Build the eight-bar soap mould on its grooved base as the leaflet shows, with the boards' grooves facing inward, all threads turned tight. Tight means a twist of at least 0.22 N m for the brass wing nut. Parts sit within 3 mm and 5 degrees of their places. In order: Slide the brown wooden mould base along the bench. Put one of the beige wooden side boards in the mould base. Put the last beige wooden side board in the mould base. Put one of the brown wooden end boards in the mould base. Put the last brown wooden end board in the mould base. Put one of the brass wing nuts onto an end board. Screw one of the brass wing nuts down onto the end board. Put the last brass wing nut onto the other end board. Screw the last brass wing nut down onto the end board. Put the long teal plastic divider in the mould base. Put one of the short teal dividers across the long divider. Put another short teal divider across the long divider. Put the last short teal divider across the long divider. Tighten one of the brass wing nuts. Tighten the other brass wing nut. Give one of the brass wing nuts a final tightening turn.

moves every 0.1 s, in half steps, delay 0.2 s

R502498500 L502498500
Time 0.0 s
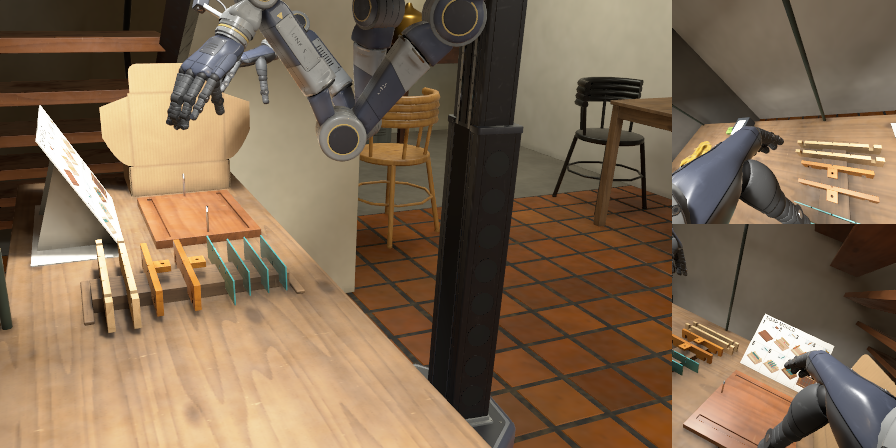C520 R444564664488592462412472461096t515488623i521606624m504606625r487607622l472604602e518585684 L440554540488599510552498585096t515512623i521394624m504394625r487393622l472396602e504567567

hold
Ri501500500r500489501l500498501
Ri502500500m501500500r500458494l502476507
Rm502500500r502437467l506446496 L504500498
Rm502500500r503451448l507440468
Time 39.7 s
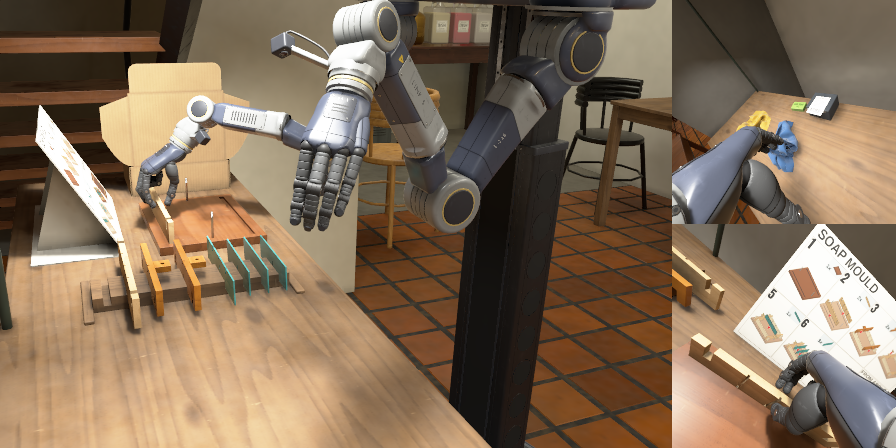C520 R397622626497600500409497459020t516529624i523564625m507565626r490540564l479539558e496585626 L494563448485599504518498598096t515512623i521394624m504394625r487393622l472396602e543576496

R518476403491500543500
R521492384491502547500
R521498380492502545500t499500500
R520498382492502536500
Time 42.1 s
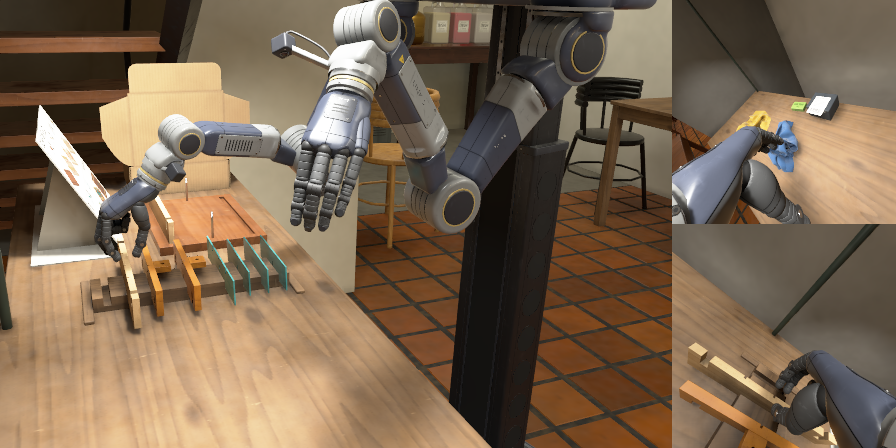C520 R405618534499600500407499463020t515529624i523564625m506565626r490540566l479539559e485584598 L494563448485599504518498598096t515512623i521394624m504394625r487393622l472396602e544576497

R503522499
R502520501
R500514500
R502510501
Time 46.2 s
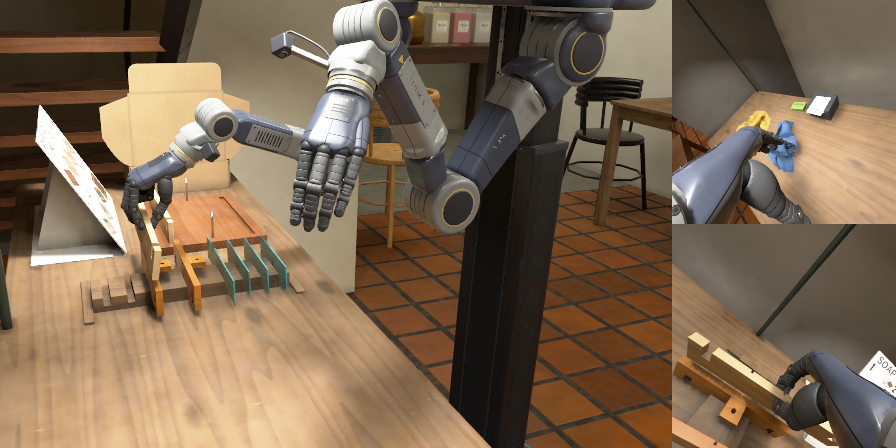C520 R413607549481598498409481462006t515535624i522556625m509556625r491540558l479539554e499591605 L494563448485599504518498598096t515512623i521394624m504394625r487393622l472396602e543576496

R560486609498500533500
R556488612500500530500
R550492615501500523500
R544498617501500514500
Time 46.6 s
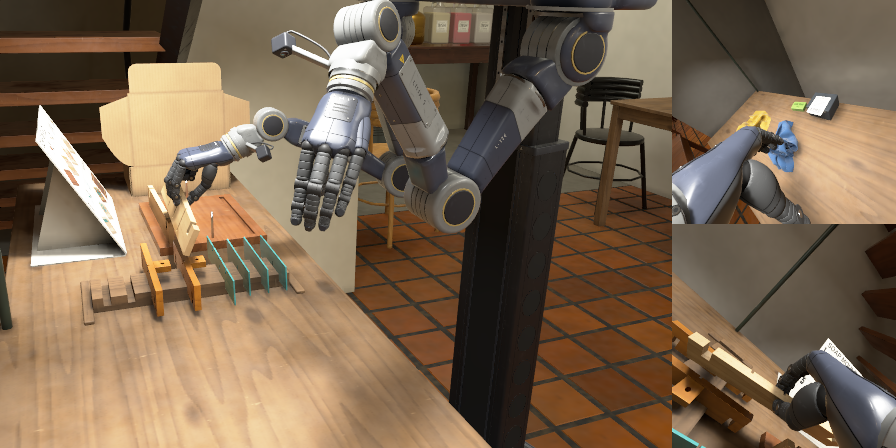C520 R426603573457590496417458463006t515535624i522556625m509556625r491540558l479539554e537595600 L494563448485599504518498598096t515512623i521394624m504394625r487393622l472396602e543576496

R539502618
R532506617501500494500
R525512618502498483500
R516520618502498471500
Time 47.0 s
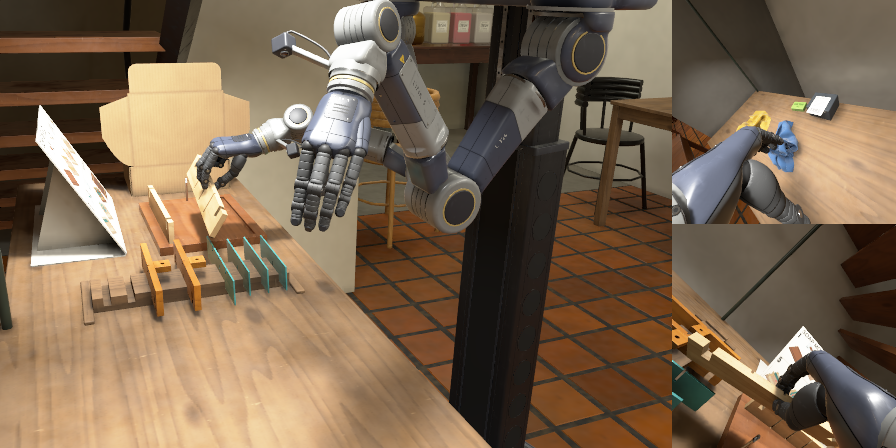C520 R435603598449586497421452463006t515535624i522556625m509556625r491540558l479539554e552591591 L494563448485599504518498598096t515512623i521394624m504394625r487393622l472396602e543576496

R507526617503500461500
R503528617505500453500
R500530614504500450500
R500528598502500458500
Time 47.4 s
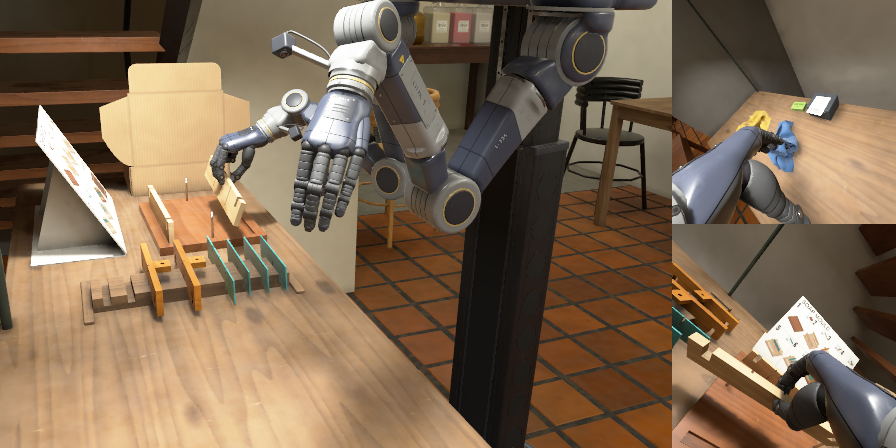C520 R438608624470595498412472461006t515535624i522556625m509556625r491540558l479539554e536595595 L494563448485599504518498598096t515512623i521394624m504394625r487393622l472396602e543576496

R502524576502500467500
R503528545504500480500
R502532517
R503522504501500498500
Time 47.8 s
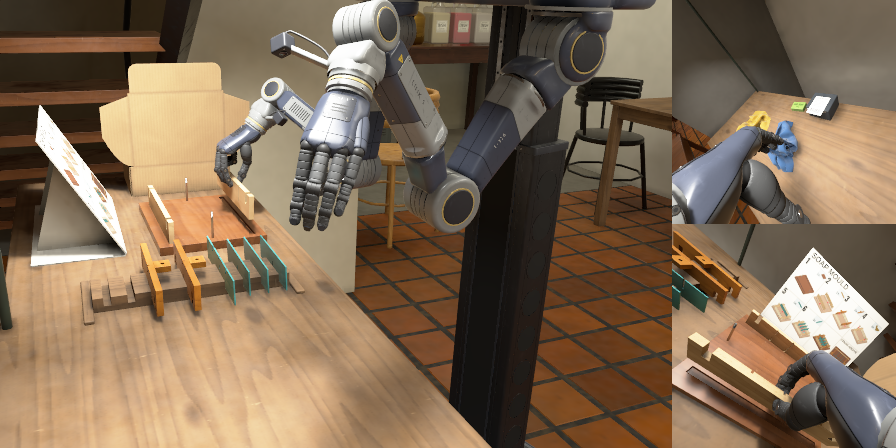C520 R440615643498600499408498461006t515535624i522556625m509556625r491540558l479539554e513594607 L494563448485599504518498598096t515512623i521394624m504394625r487393622l472396602e543576496

hold
hold
hold
hold
R502502496
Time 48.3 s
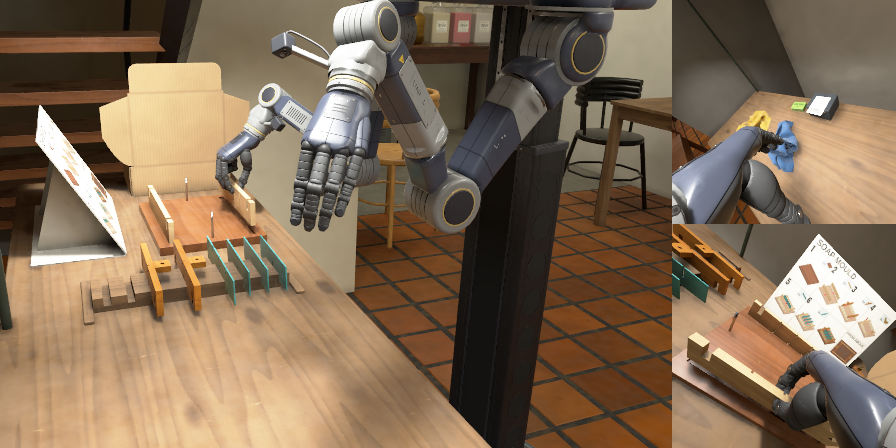C520 R440619645500600500408500461006t515535624i522556625m509556625r491540558l479539554e512594608 L494563448485599504518498598096t515512623i521394624m504394625r487393622l472396602e543576496

R502506496
R502510496
R502512496501500503500
R501512498
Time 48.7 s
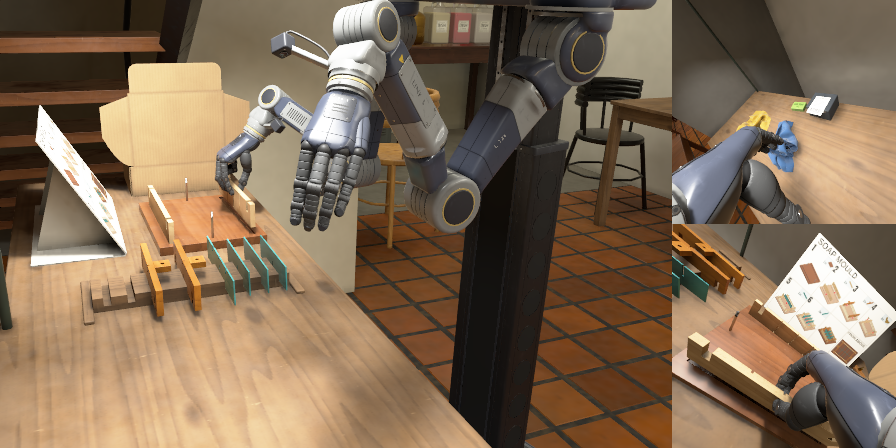C520 R440620644500600500408500461006t515535624i522556625m509556625r491540558l479539554e513594607 L494563448485599504518498598096t515512623i521394624m504394625r487393622l472396602e543576496

R503510499
R503508499
R503508499
R502508501
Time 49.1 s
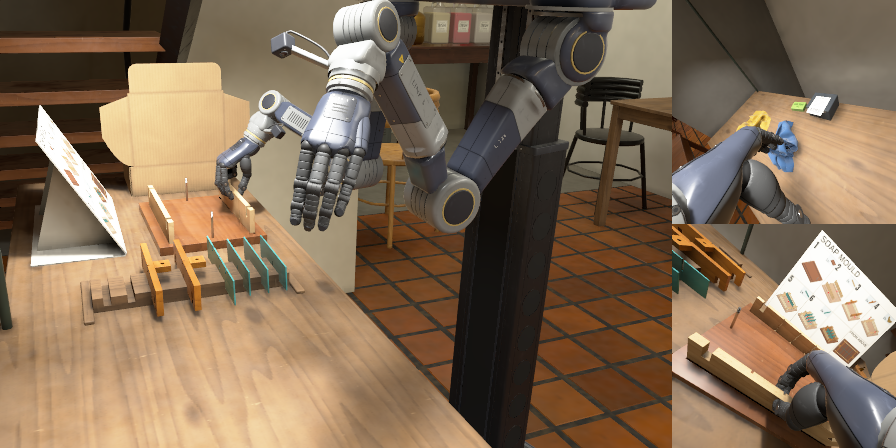C520 R439623644499600500408499461006t515535624i522556625m509556625r491540558l479539554e514595607 L494563448485599504518498598096t515512623i521394624m504394625r487393622l472396602e543576496

R502506501
R503502499
hold
hold
R503500499
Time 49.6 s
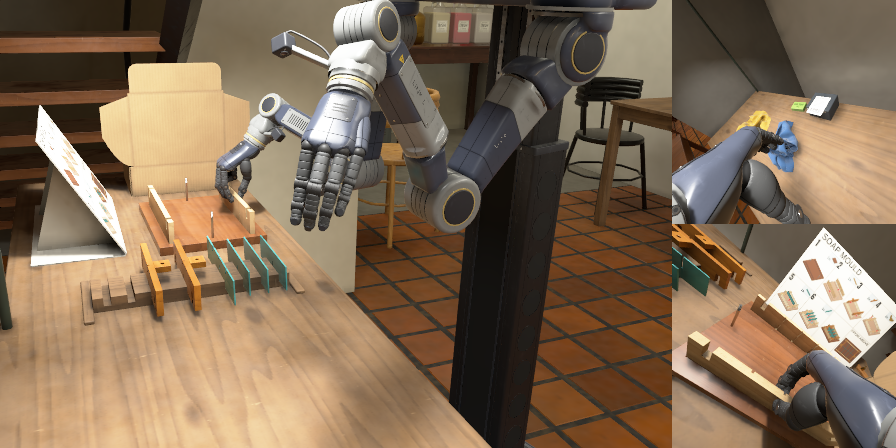C520 R439625644499600500408499461006t515535624i522556625m509556625r491540558l479539554e514595606 L494563448485599504518498598096t515512623i521394624m504394625r487393622l472396602e543576496

R503498499
R502498501
hold
R504498502
R505498503
hold
R504498502
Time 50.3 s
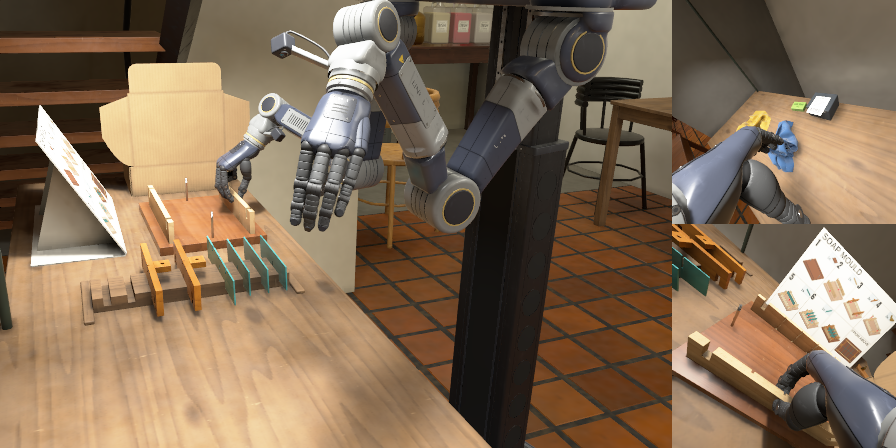C520 R439625644499600500408500461006t515535624i522556625m509556625r491540558l479539554e514595606 L494563448485599504518498598096t515512623i521394624m504394625r487393622l472396602e543576496

R502498501
R500500500
R499498497
R499498497
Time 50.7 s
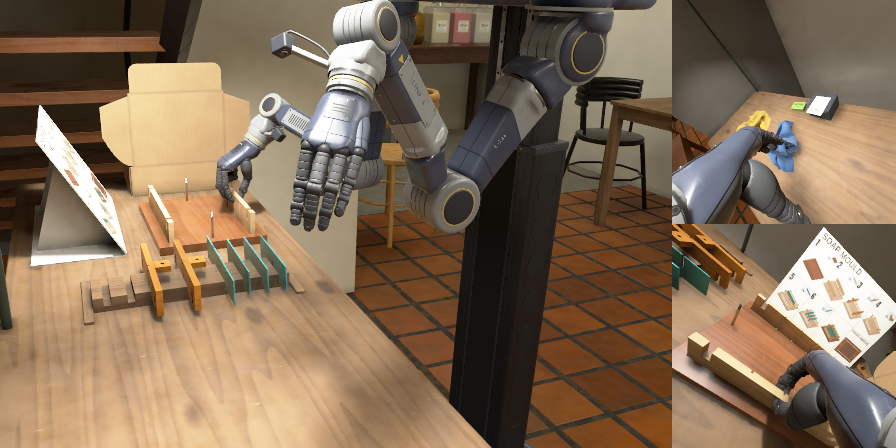C520 R440625644499600500408499461006t515535624i522556625m509556625r491540558l479539554e514595606 L494563448485599504518498598096t515512623i521394624m504394625r487393622l472396602e543576496

R498498499
hold
R503498499
R504498500
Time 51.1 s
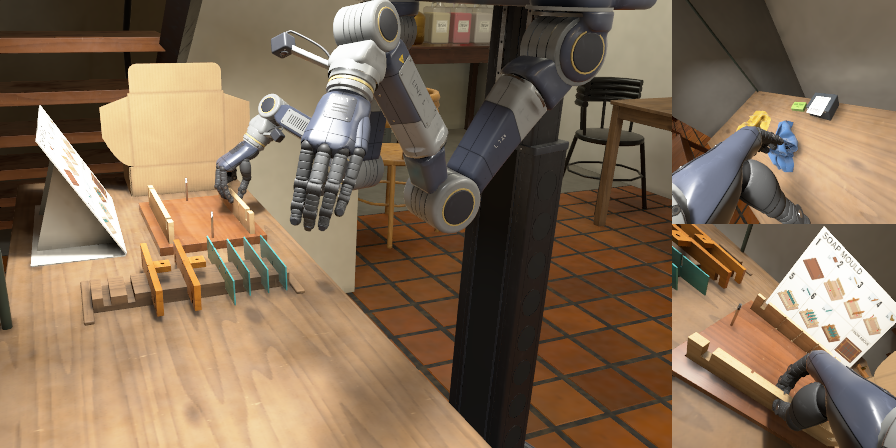C520 R439625644499600500408500461006t515535624i522556625m509556625r491540558l479539554e514595606 L494563448485599504518498598096t515512623i521394624m504394625r487393622l472396602e543576496

hold
R504498500
hold
R503498499
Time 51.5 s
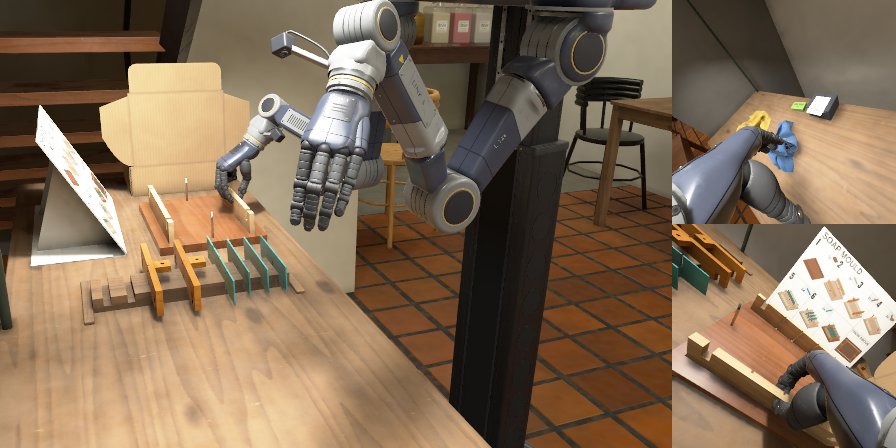C520 R439625644499600500408499461006t515535624i522556625m509556625r491540558l479539554e514595606 L494563448485599504518498598096t515512623i521394624m504394625r487393622l472396602e543576496

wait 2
Rt502516494i499492497m498492496
Rt501500500i500499500m500499500
Rt500499500i500502500m500501500
Rt500498500i500503500m500503500
R503500499t500498500i500504500m500504500
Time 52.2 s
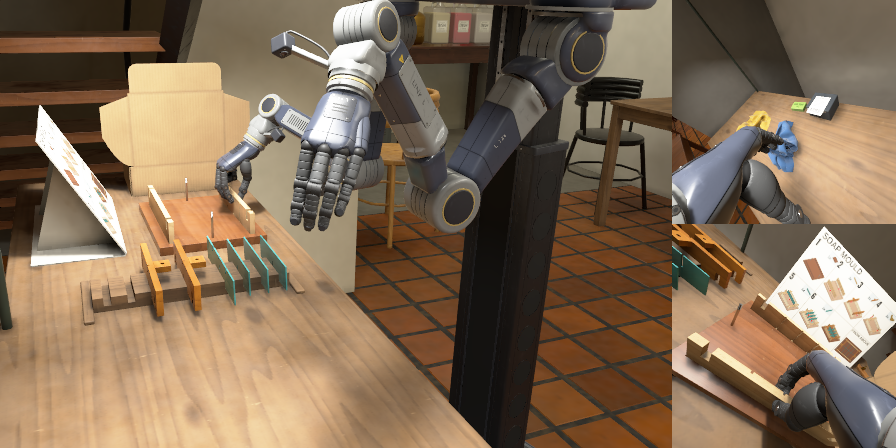C520 R439625644499600500408499461009t516533624i523557626m510557625r491540558l479539554e514595606 L494563448485599504518498598096t515512623i521394624m504394625r487393622l472396602e543576496

Rt500495500i500506500m500507500r500500502l500500501
Rt500496500r500500504l500500503
Rt500499500i501503500m498503500r500499503
Rl500500503
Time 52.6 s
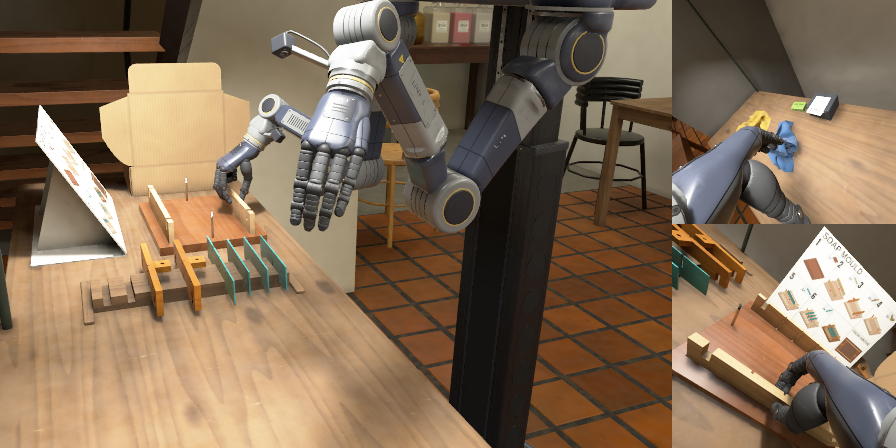C520 R439625644499600500408499461018t515529624i523562625m509563625r491540559l479538555e514595606 L494563448485599504518498598096t515512623i521394624m504394625r487393622l472396602e543576496

Rm498500500r499500502l500501503
R503486499r500500502l500500502
R503464499m499500500r500500502l500500501e496498512
R499448488500500504500r500500502
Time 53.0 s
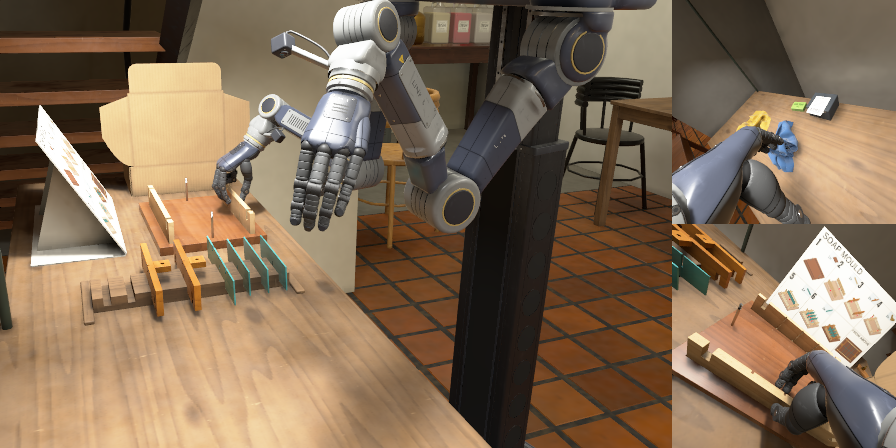C520 R439625644499600500408500461020t515529624i524564625m507565625r490539563l479539559e514595606 L494563448485599504518498598096t515512623i521394624m504394625r487393622l472396602e543576496

R496440466499500515500
R489452435497500528500
R486476408497500539500r500501501
R483494391496500546500
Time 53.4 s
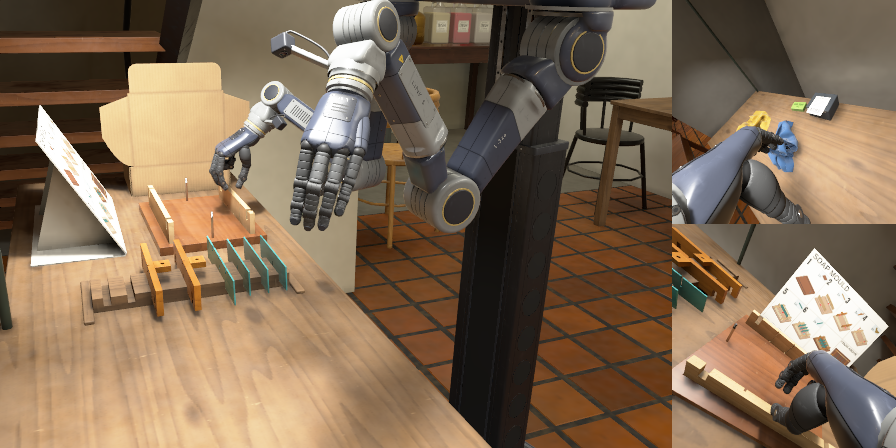C520 R438614639491600500408492461020t515529624i524564625m506565625r490539565l479539559e515595606 L494563448485599504518498598096t515512623i521394624m504394625r487393622l472396602e543576496

R481500388496500546500
R478500388496500541500
R476502387496502532500
R475502387498502521500
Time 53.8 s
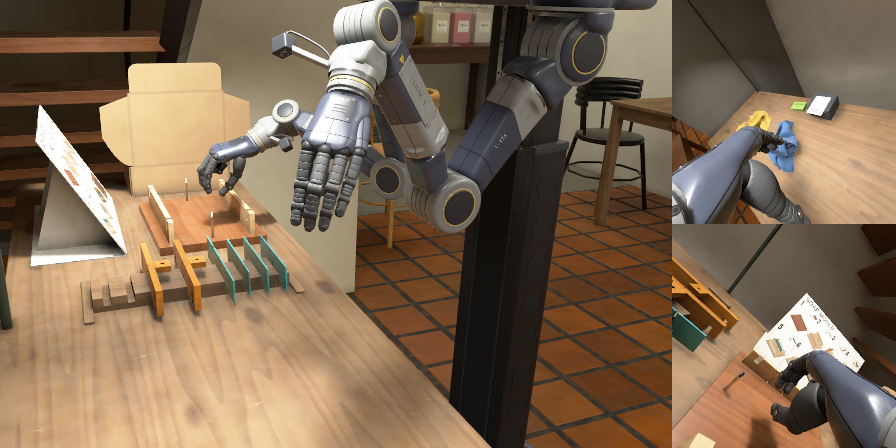C520 R432612615461592498416463461020t515529624i524564625m506565625r490540566l479539559e535595596 L494563448485599504518498598096t515512623i521394624m504394625r487393622l472396602e543576496

R474500388499500511500
R472498387498500499500
R470496386500500487500
R468496385502500476500
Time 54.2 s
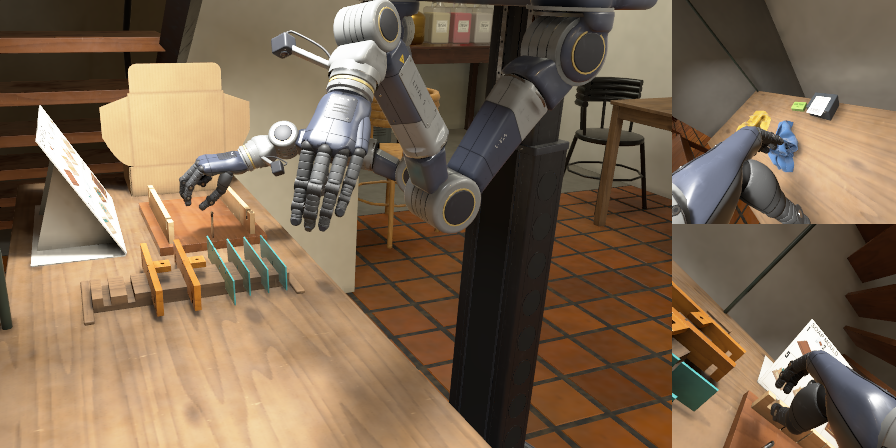C520 R425612591450586497420452462020t515529624i524564625m506565625r490540566l479539559e546593595 L494563448485599504518498598096t515512623i521394624m504394625r487393622l472396602e543576496

R467496387501500464500
R466494391502502458500
R465494393504504454500e325482522
R470500404502502458500e342466504
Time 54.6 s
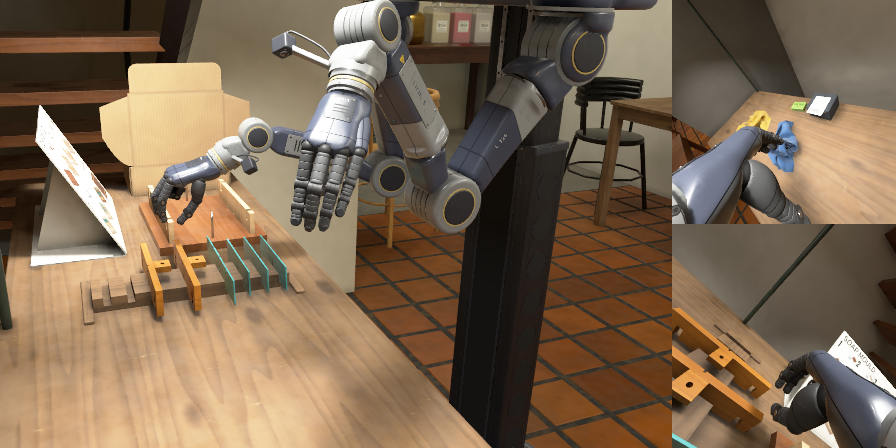C520 R418612565469595498412471461020t515529624i524564625m506565625r490540566l479539559e530596602 L494563448485599504518498598096t515512623i521394624m504394625r487393622l472396602e543576496

R477512424502502467500
R488522450500500479500
R496530478498500490500
R500528496
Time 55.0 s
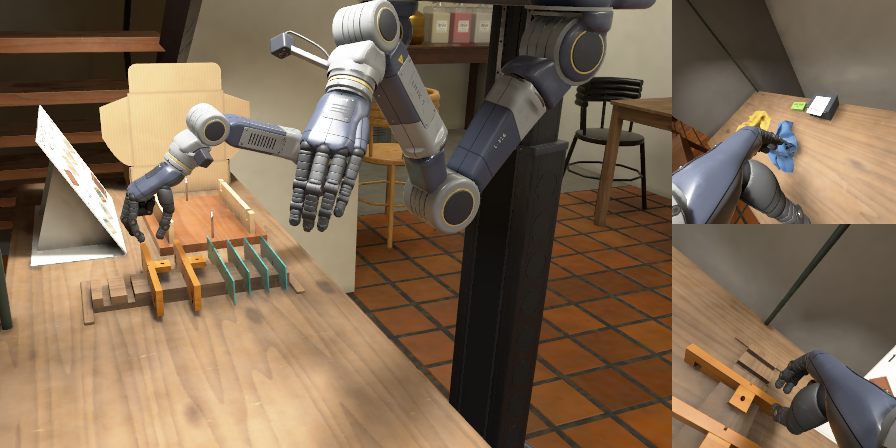C520 R413614546497600501407498463020t515529624i524564625m506565625r490540566l479539559e498590604 L494563448485599504518498598096t515512623i521394624m504394625r487393622l472396602e543576497

R502514501
hold
hold
hold
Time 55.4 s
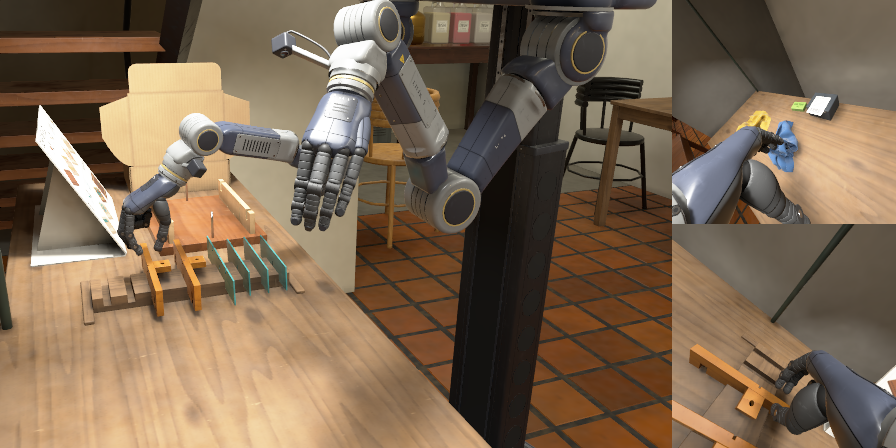C520 R413619545500600500407500463020t515529624i524564625m506565625r490540566l479539559e495589602 L494563448485599504518498598096t515512623i521394624m504394625r487393622l472396602e544576497

R502506501
R503514499
R503520499
R503522499
R500520500
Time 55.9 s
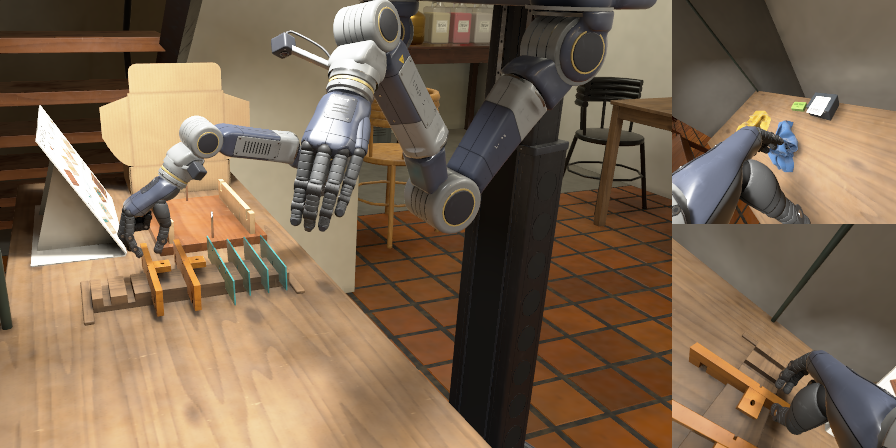C520 R413621545500600500407500463020t515529624i524564625m506565625r490540566l479539559e496589602 L494563448485599504518498598096t515512623i521394624m504394625r487393622l472396602e543576496

R500518500
R502514501
R503510499
R502506501
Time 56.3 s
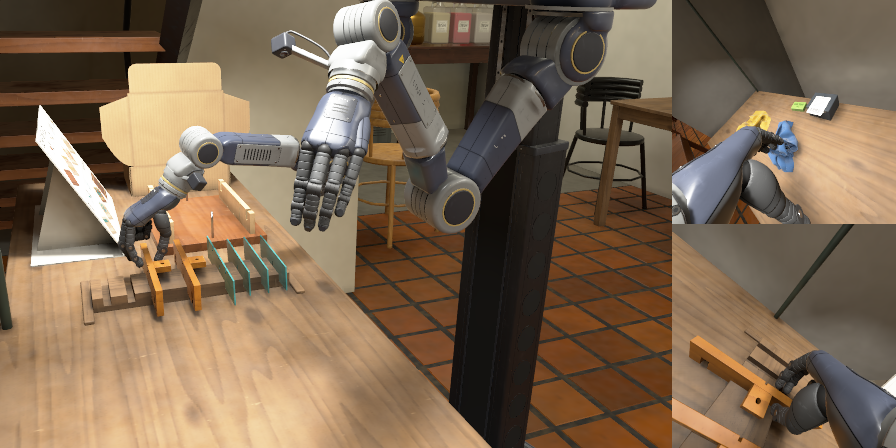C520 R412626545500600500407500463020t515529624i524564625m506565625r490540566l479539559e497590602 L494563448485599504518498598096t515512623i521394624m504394625r487393622l472396602e543576497

hold
hold
hold
Rt500505500i500495500m500495500
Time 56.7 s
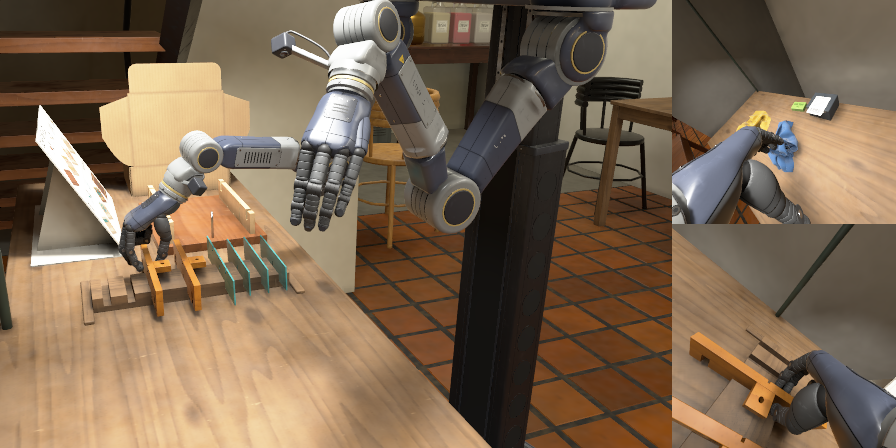C520 R412627545500600500407500463020t515529624i524564625m506565625r490540566l479539559e498590602 L494563448485599504518498598096t515512623i521394624m504394625r487393622l472396602e543576497

hold
Ri500495500m500495500
Rt500504500i500494500m500495500
Rt500504500i500494500m500495500
Rt500501499i500498499m500499499
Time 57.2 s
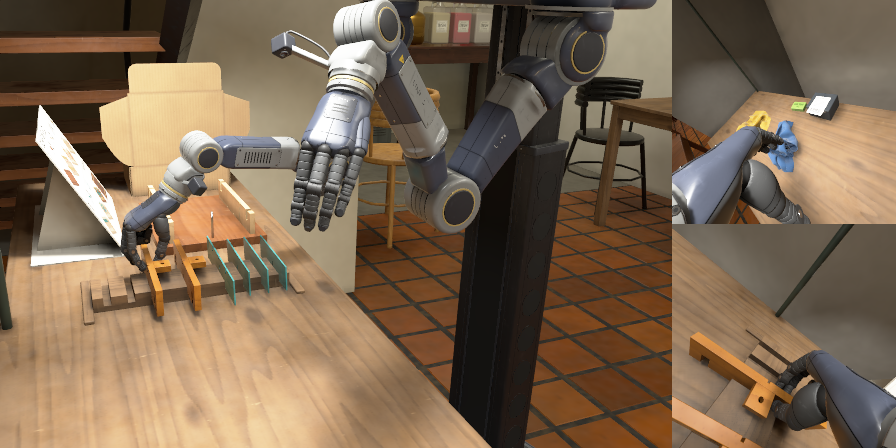C520 R412627545500600500407500463011t515533624i524559626m506559626r490540566l479539559e498590602 L494563448485599504518498598096t515512623i521394624m504394625r487393622l472396602e543576497

Rt501513495i498494497m499495497r500500499l500501499
Rt502525489i497489495m499490494r500500497l501501498
Rt504532485i497485493m499486492l501500497
Rt504530486i497484493r500500497l501500497
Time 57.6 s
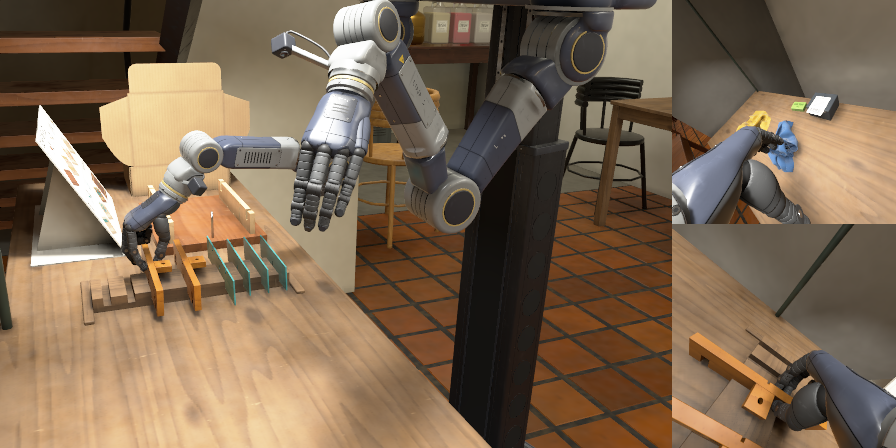C520 R412627545500600500407500463008t515535624i524557625m506557625r490540565l479539559e498590602 L494563448485599504518498598096t515512623i521394624m504394625r487393622l472396602e543576497

Rm499486493r500500497
Rr500500497l500500498
Rr500500497l500500498
hold
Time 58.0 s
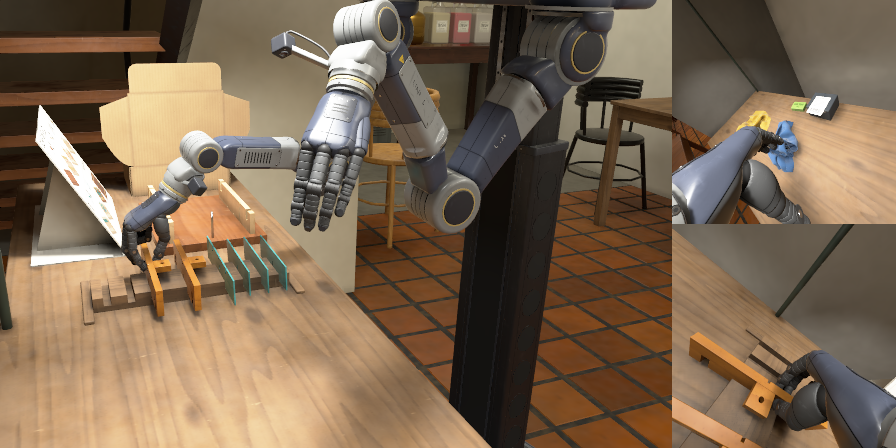C520 R412627545500600500407500463006t515536623i524557625m506557625r491540561l479539555e498590602 L494563448485599504518498598096t515512623i521394624m504394625r487393622l472396602e543576497

Rr499501497l500501498
Rl501499501
hold
hold
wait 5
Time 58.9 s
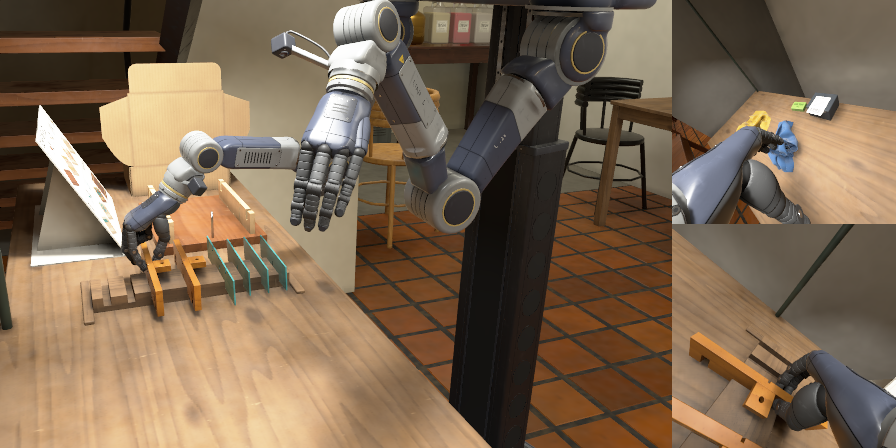C520 R412627545500600500407500463006t515536623i524557625m506557625r490541558l479538554e498590602 L494563448485599504518498598096t515512623i521394624m504394625r487393622l472396602e543576497

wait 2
R504474500
R505450503499502502500
R513430514497508505500
R522422530494516511500
R540442553489528517500
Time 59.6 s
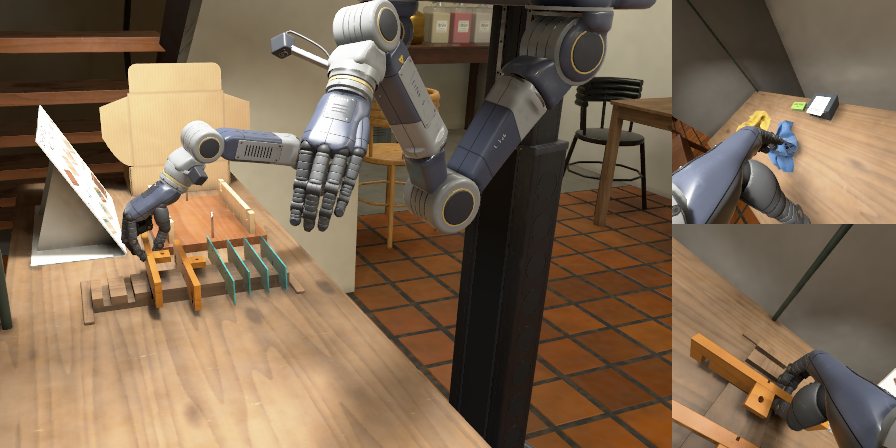C520 R413621545499600499407498464006t515536623i524557625m506557625r490541558l479538554e497590602 L494563448485599504518498598096t515512623i521394624m504394625r487393622l472396602e543576497

R555470575483540523500
R562486583481546526500
R561490585481546526500
R558492586483548523500
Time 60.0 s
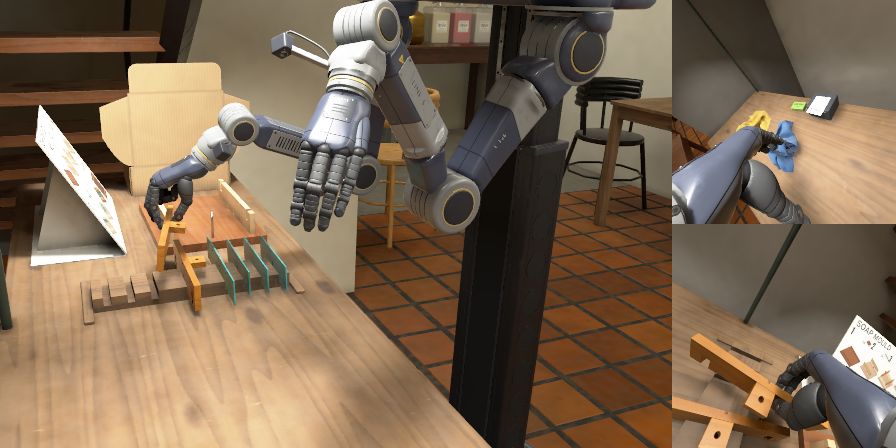C520 R421610558483598492402482488006t515536623i524557625m506557625r490541558l479538554e513595604 L494563448485599504518498598096t515512623i521394624m504394625r487393622l472396602e543576497

R557494585485550519500
R549494583487554511500
R538492582489556503500e551486482
R525492579491554495500
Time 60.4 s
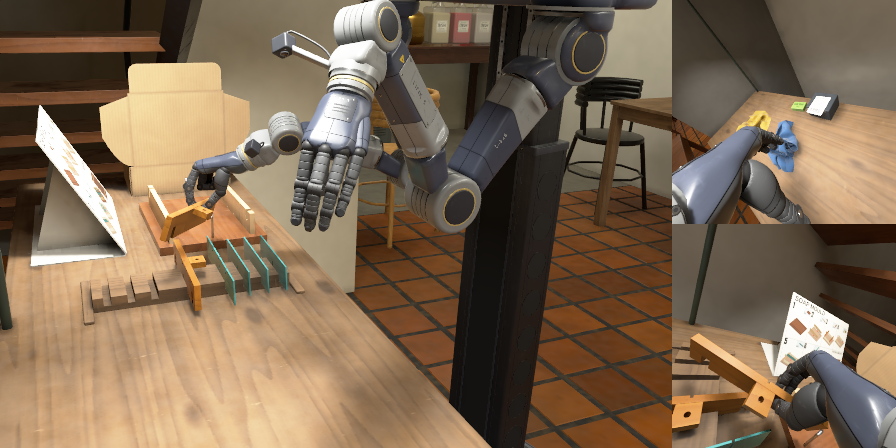C520 R433608576464593490409468526006t515536623i524557625m506557625r490541558l479538554e544594602 L494563448485599504518498598096t515512623i521394624m504394625r487393622l472396602e543576496

R518492573491554486500
R507492567493552478500
R498492563495550472500
R495492561495548468500
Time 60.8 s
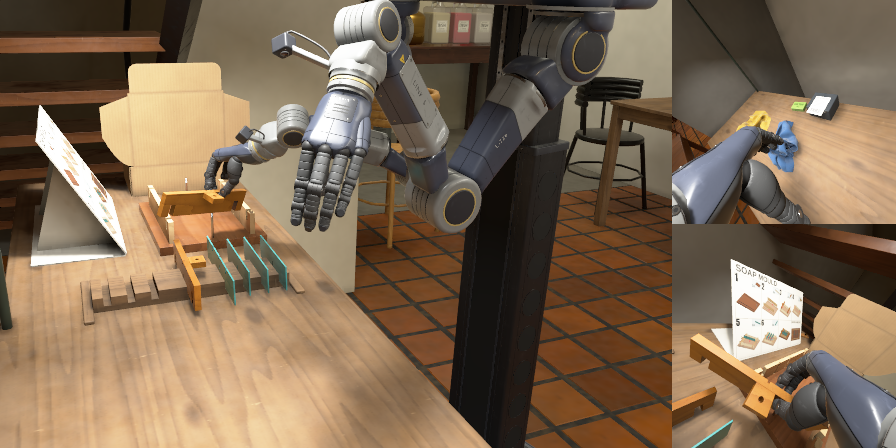C520 R438606592467594498426475563006t515536623i524557625m506557625r490541558l479538554e548592599 L494563448485599504518498598096t515512623i521394624m504394625r487393622l472396602e543576496

R494492558495546468500
R494496549495538470500
R495500538496530478500
R498514524499520486500
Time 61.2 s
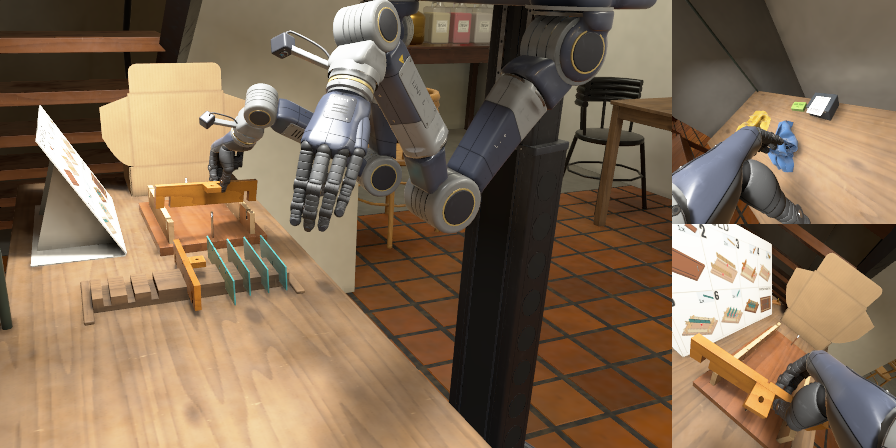C520 R438605605489599502449493586006t515536623i524557625m506557625r490541558l479538554e525596604 L494563448485599504518498598096t515512623i521394624m504394625r487393622l472396602e543576496

R500524513499512493500
R502518505
hold
R502500501500500500500
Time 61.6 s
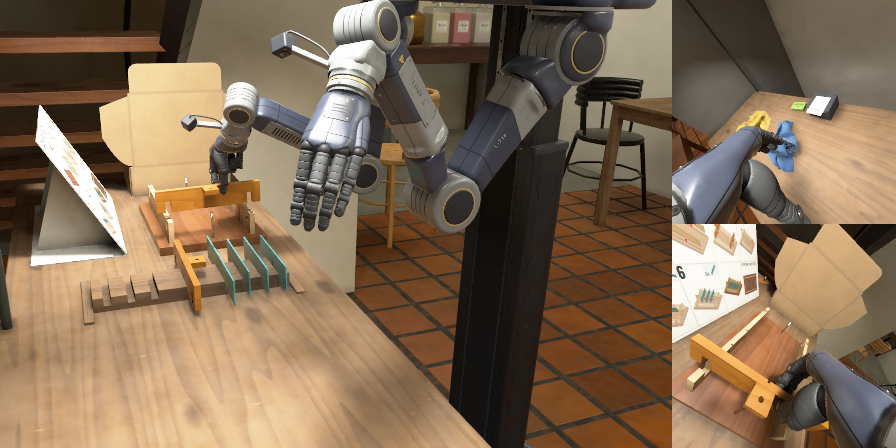C520 R438609610499600501461499592006t515536623i524557625m506557625r490541558l479538554e515595606 L494563448485599504518498598096t515512623i521394624m504394625r487393622l472396602e543576497

R502498501
hold
R503502499499498502500
R503508499500498504500
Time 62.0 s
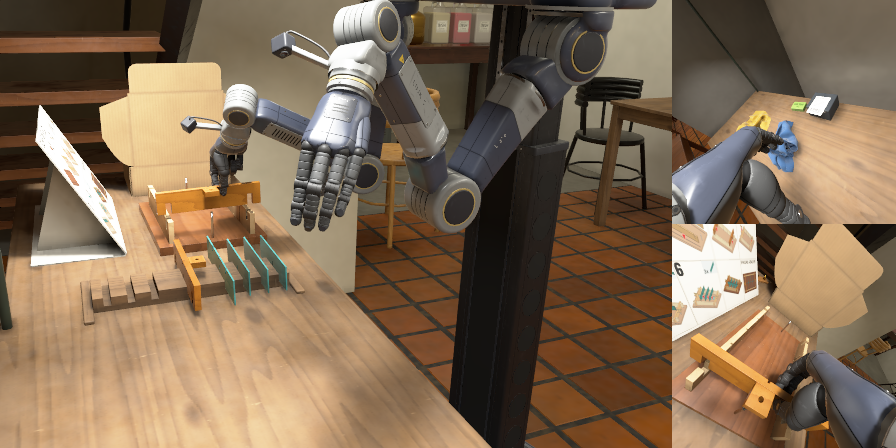C520 R438609610499600501461499592006t515536623i524557625m506557625r490541558l479538554e516595606 L494563448485599504518498598096t515512623i521394624m504394625r487393622l472396602e544576497

R502512501500498504500
R502512501
R502512501499500502500
R502510501
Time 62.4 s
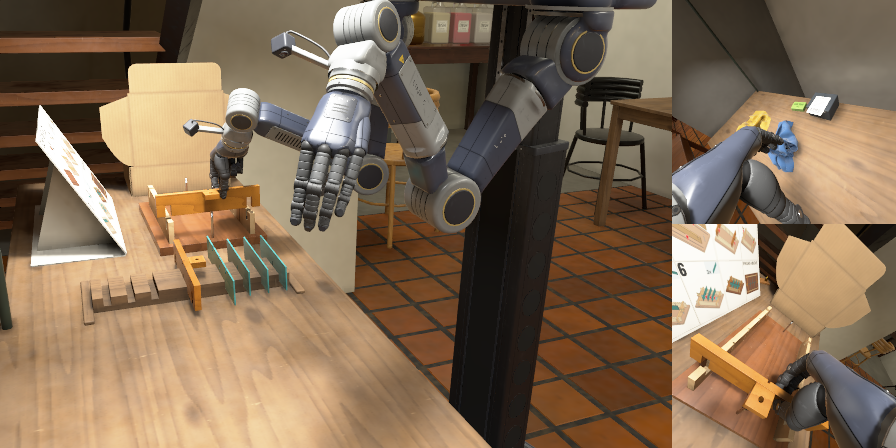C520 R438612610497600501459498591006t515536623i524557625m506557625r490541558l479538554e518595606 L494563448485599504518498598096t515512623i521394624m504394625r487393622l472396602e543576497

R503506499
R503504499
R503506499
R502506501
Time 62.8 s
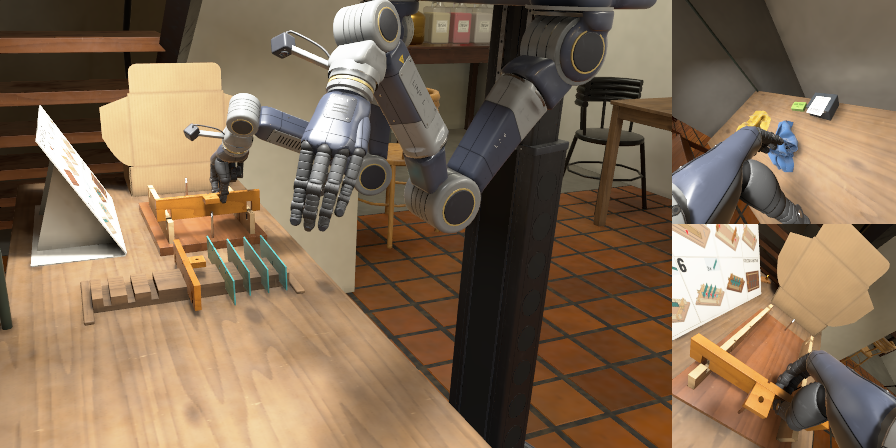C520 R437614610496600500459498591006t515536623i524557625m506557625r490541558l479538554e520595605 L494563448485599504518498598096t515512623i521394624m504394625r487393622l472396602e543576496

hold
hold
hold
R504506500
R504512500
